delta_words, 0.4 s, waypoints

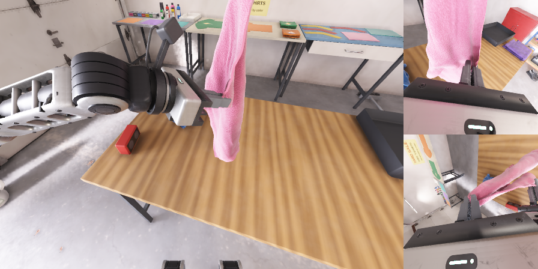R 85 -40 324, 1 67 74, -1 74 -67, 4. L 44 186 262, 81 40 42, 45 1 -89, 4. Base. Head 0 48. Camera 518, 0 74 67, 100 0 0

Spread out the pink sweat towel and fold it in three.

R right 9 down 5 near 2 tipnear 2 ccw 1 close 3 L left 13 up 14 away 2 cw 1 tipleft 7 open 1 B500500500
